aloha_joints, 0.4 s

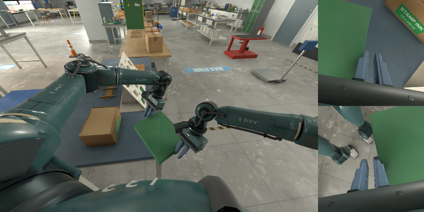R joints 82 15 -103 93 -70 68 103, 336 43 123, -40 24 -88, 53 85 -1, 12. L joints 85 33 -103 76 -85 101 12, 463 250 131, -39 26 -89, 52 85 2, 12. Torso joints 451. Base. Head 23 43. Camera 106 32 584, 67 28 -68, 39 -92 0
[1.490, 0.571, -1.804, 1.322, -1.490, 1.762, 0.212, 0.11, 1.440, 0.261, -1.789, 1.630, -1.222, 1.185, 1.803, 0.11, 0.451, 0.000, 0.000, 0.000, 0.399, 0.749]

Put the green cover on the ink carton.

[1.541, 0.581, -1.745, 1.551, -1.263, 1.748, 0.718, 0.13, 1.525, 0.458, -1.748, 1.704, -1.147, 1.422, 1.433, 0.13, 0.450, 0.000, 0.000, 0.000, 0.398, 0.749]
